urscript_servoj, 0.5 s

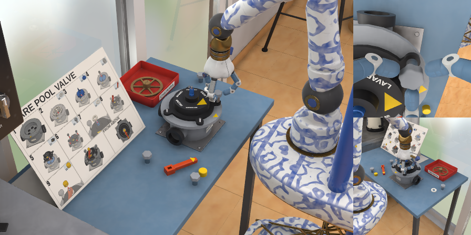R joints 14 6 14 130 -2 45 -153, 381 0 125, 0 0 -100, -91 42 0, 33, tips 0 -24 133, 21 12 132, -22 12 132. Torso joints 490. Base. Camera -188 1262 1195, 38 -66 -64, -87 -49 0
servoj([0.2373, 0.0987, 0.2499, 2.2690, -0.0395, 0.7807, -2.6735])
rq_move(196)
set_thumb([0.000, -0.024, 0.133])
set_index([0.021, 0.012, 0.132])
set_middle([-0.022, 0.012, 0.132])
set_torso([0.490])
set_base([0.000, 0.000, 0.0000])

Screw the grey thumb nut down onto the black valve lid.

servoj([0.2283, 0.0980, 0.2419, 2.2678, -0.0369, 0.7831, -2.5824])
rq_move(236)
set_thumb([0.000, -0.020, 0.131])
set_index([0.015, 0.009, 0.131])
set_middle([-0.016, 0.009, 0.131])
set_base([0.000, 0.000, 0.0001])
